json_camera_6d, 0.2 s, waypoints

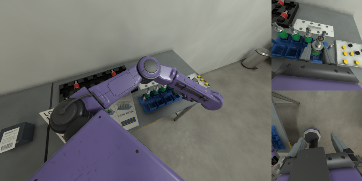R 582 193 274, 0 56 83, 54 70 -47, 94. L 285 -9 631, -31 -26 91, 92 -32 22, 37. Base. Head 38 56. Camera 667, 0 -56 -83
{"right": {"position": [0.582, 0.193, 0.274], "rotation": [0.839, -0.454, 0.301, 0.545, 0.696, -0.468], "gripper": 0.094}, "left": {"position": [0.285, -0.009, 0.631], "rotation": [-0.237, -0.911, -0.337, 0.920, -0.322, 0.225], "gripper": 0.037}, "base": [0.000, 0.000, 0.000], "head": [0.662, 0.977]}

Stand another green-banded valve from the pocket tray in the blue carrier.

{"right": {"position": [0.581, 0.193, 0.273], "rotation": [0.837, -0.457, 0.302, 0.547, 0.692, -0.471], "gripper": 0.094}, "left": {"position": [0.304, -0.002, 0.652], "rotation": [-0.238, -0.913, -0.332, 0.924, -0.317, 0.212], "gripper": 0.000}, "base": [0.000, 0.000, 0.000], "head": [0.660, 0.977]}
